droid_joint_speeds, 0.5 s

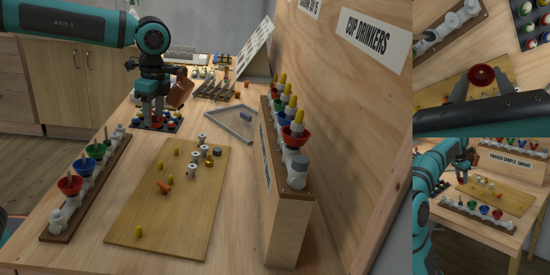R joints -18 -7 106 0 81 37, 555 164 110, 0 0 -100, 31 95 0, 51. Camera 729 -625 496, -3 88 -48, 100 6 6

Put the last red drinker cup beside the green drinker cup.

[0.08, -0.34, 0.19, 0.00, 0.13, 0.37, 0.56]
